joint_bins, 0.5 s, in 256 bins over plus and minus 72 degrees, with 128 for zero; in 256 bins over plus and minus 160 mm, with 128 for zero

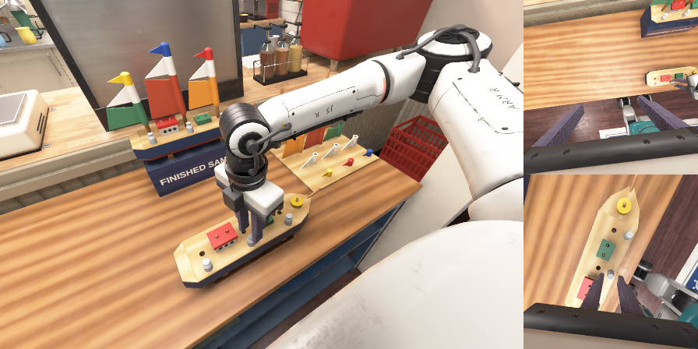R joints 102 44 -107 122 -87 78 -28, 371 -160 125, 0 0 -100, -97 -25 0, 32. L joints 151 31 -123 64 134 -115 29, 433 270 517, 0 0 -100, 0 -100 0, 128. Torso joints 365. Base. Head -32 44. Camera 139 -44 548, 61 -38 -69, -53 -85 0

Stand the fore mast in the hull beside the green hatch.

139 129 133 127 142 136 125 64 128 128 128 127 128 128 128 255 127 128 128 128 128 128
